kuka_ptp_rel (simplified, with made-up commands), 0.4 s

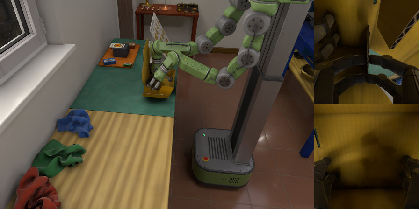R joints -19 23 11 63 41 -121 -29, 551 -34 15, 0 0 -100, 0 100 0, 126, tips 18 -73 147, 18 73 146, -18 73 146, -18 -72 146. L joints -17 -2 17 92 12 -87 -42, 585 104 64, 59 6 -80, -10 100 0, 0, tips 19 9 131, 18 -6 130, -18 -6 130, -18 5 129. Torso joints 745. Base. Camera 420 1299 877, 7 -78 -62, -99 -11 2

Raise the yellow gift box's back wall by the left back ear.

R: PTP_REL {A1 0.04, A2 -2.46, A3 4.76, A4 3.09, A5 4.89, A6 -8.31, A7 4.87}
R: GRIP(117.4)
R: SET_index({index_x 0.0, index_y 0.8, index_z -0.9})
R: SET_middle({middle_x 0.0, middle_y -1.9, middle_z 0.5})
R: SET_ring({ring_x 0.0, ring_y 1.4, ring_z -0.3})
L: PTP_REL {A1 -0.05, A2 -0.32, A3 0.12, A4 0.38, A5 0.00, A6 -0.11, A7 0.07}
